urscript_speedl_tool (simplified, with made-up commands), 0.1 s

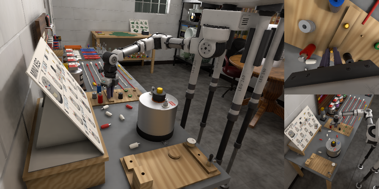R -153 486 966, 0 100 -1, 47 1 89, 13. Base. Camera 518, 3 43 90, 100 -7 0

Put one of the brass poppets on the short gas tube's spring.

speedl(in_tool([-0.054, -0.019, -0.107, -0.03, 0.02, -0.09]), a=5)
rq_move(231)
set_base([0.000, 0.000, 0.00])
